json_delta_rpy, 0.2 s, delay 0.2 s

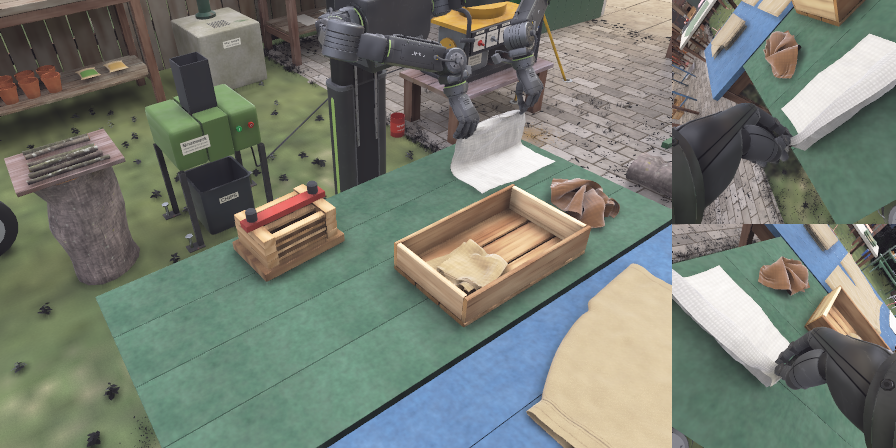R 509 -103 124, -24 -1 -97, 97 2 -24, 0, tips 16 42 101, 19 51 106, 4 41 102, -11 41 102, -23 42 92. L 513 136 126, -24 1 -97, -97 5 24, 0, tips 17 -50 98, 19 -54 107, 4 -34 100, -11 -39 102, -23 -41 92. Base. Camera 1434 -1149 858, -67 44 -60, 59 81 -6

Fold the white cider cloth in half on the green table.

{"right": {"position": {"x": 4.9, "y": -0.7, "z": -2.6}, "rotation": {"roll": -0.1, "pitch": 0.8, "yaw": -0.5}}, "left": {"position": {"x": 5.4, "y": -0.6, "z": -0.5}, "rotation": {"roll": 0.2, "pitch": 0.5, "yaw": 0.0}}}
